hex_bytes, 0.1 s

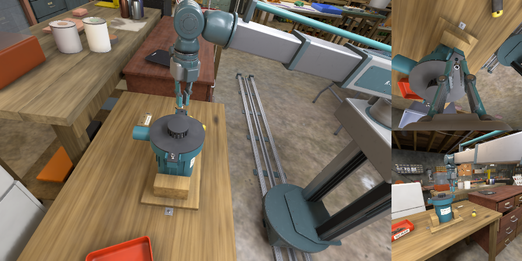R -3 347 497, 0 100 0, 88 0 47, 10. Base. Camera 607, 8 69 72, 99 -11 0

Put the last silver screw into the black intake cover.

800800800800800800EDF800800800
